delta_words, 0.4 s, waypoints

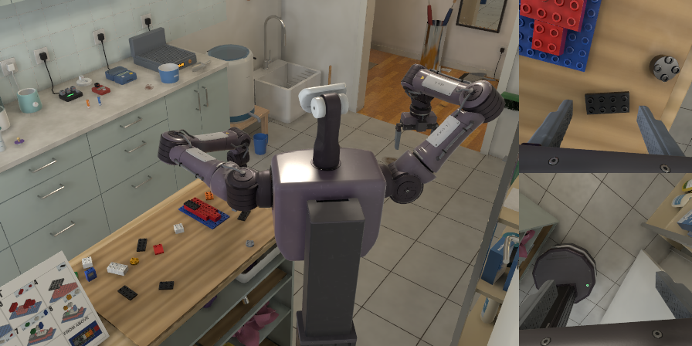R 527 935 1528, 0 100 0, 100 0 5, 110. L -96 1197 1551, 0 100 0, 50 0 87, 72. Base. Camera 1270, -1 56 83, 100 2 0

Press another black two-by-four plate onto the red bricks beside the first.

R right 0 L right 15 down 1 near 1 ccw 8 B500500500
